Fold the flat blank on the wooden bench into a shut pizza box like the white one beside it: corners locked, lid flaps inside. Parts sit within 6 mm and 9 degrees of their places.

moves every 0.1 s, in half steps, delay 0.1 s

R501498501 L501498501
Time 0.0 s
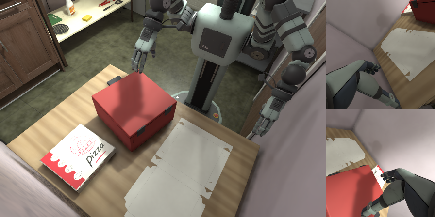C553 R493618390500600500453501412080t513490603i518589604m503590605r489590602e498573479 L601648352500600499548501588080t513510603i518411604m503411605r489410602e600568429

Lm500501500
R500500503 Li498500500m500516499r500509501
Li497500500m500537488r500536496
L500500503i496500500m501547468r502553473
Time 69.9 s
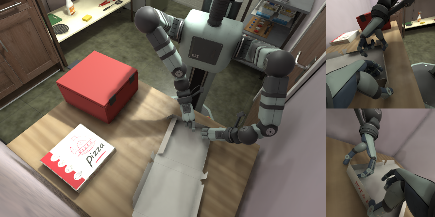C553 R548688369530594485503483401038t512504595i512574597m505536562r492534556e491593421 L570691363513586549599487497047t513487605i521428602m505427602r493424601e601598377

L504504493500530497500
L504504496500524497500
L501504499500514497500
hold
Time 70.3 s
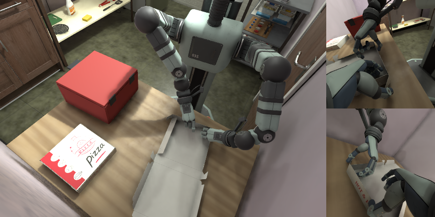C553 R547688369530594485503483401038t512504596i512574597m505536562r492534556e491593421 L571691362522586546596487477047t513487605i521428602m505427602r493423601e600602375

hold
Rt501500500 L502506504501500499500t501497500i497505502m498506503
Lt502487500i498505502
Li499505502m498506503
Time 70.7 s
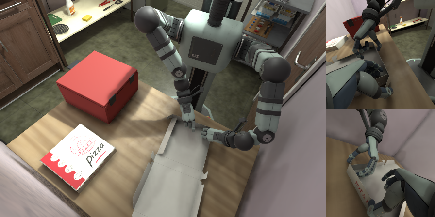C553 R547688369530594485503483401038t513504596i512574597m505536562r492534556e491593421 L571692362523586545596487476043t513486605i519430603m504430604r493424601e600603375

Lt501487499i500506502m499506502
Lt500494499i500506501m499507501
Lt500496499i500506501m499508500
Lt500496498i500507500m500509499
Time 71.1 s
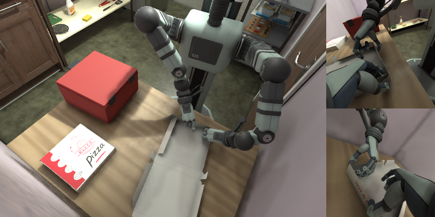C553 R548688369530594485503483401038t513504596i512574597m505536562r492534556e491593421 L571692362522586545596488476024t514473605i519436605m503436607r493424601e600603375

Rt499501500 Li500507500m500509499
Li499508499m500509498
Lt500499499i499508499m500509498
Lt499500500i499508499m501509498
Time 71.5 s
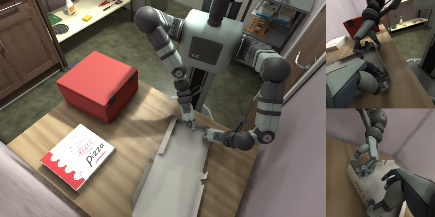C553 R548688369530594485503483401038t513505596i512574597m505536562r492534556e491593421 L571692362522586545596488476010t514470603i519446605m503449605r493423601e600603375

Lt499502500i499508498m501508498
Lt498503501i499509497m501509496
L503504503t499504502i499508498m500510495
Rt499500499 Lt500502502i500505499m500510494
